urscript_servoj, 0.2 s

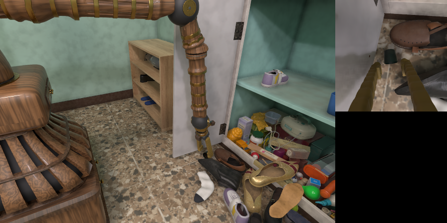R joints 5 88 84 133 16 -153, 951 -19 81, 34 17 -93, 28 -96 -7, 57. Camera 292 -782 923, 39 78 -48, 89 -45 0
servoj([0.0890, 1.5327, 1.4666, 2.3142, 0.2761, -2.6641])
rq_move(151)

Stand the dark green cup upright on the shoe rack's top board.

servoj([0.0839, 1.5680, 1.4199, 2.3055, 0.2740, -2.6467])
